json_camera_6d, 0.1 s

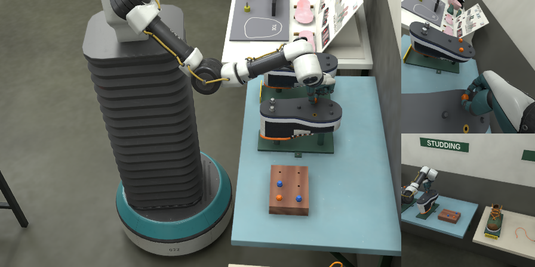R 378 -116 1722, 8 71 70, 59 -60 54, 4, tips 15 33 124, 16 60 125, 6 44 73, -10 40 64, -21 39 58. Base. Camera 1338, -8 -71 -70
{"arm": {"position": [0.378, -0.116, 1.722], "rotation": [-0.806, -0.367, 0.465, 0.587, -0.600, 0.544], "gripper": 0.004, "thumb": [0.015, 0.033, 0.124], "index": [0.016, 0.060, 0.125], "middle": [0.006, 0.044, 0.073], "ring": [-0.010, 0.040, 0.064], "little": [-0.021, 0.039, 0.058]}, "base": [0.000, 0.000, 0.000]}

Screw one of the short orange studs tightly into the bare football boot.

{"arm": {"position": [0.377, -0.116, 1.722], "rotation": [-0.467, -0.596, 0.653, 0.881, -0.378, 0.285], "gripper": 0.000, "thumb": [0.017, 0.049, 0.118], "index": [0.019, 0.044, 0.119], "middle": [0.006, 0.044, 0.070], "ring": [-0.010, 0.040, 0.061], "little": [-0.020, 0.040, 0.055]}, "base": [0.000, 0.000, 0.000]}
